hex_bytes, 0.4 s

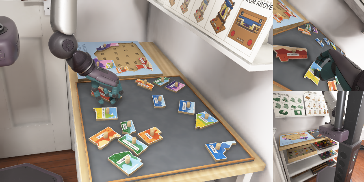R -68 458 737, 5 100 2, 95 -6 30, 20, tips 15 29 124, 24 64 125, 6 65 125, -10 40 66, -22 39 60. Base. Camera 511, 3 49 87, 100 -6 0

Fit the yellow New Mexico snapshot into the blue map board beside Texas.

7727DF8388018027F2CB2800800800800800800800800800800800800800800800800800800
